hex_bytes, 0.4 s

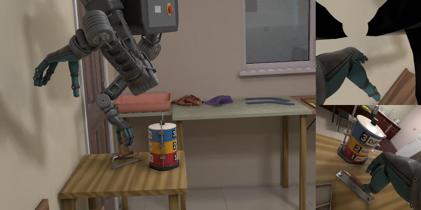R -190 560 2007, 1 100 -1, 80 -1 -59, 37, tips 15 21 124, 21 73 126, 4 73 125, -13 73 121. L -290 164 1212, -24 96 12, 87 27 -40, 96, tips 15 12 123, 21 -106 124, 4 -106 125, -12 -107 122. Base. Camera 671, -1 19 98, 100 6 0

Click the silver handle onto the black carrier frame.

7F78018DA8008008009E7800800800800800800800800800800800800800800800800800800000800800800800800800800800800800800800800800800
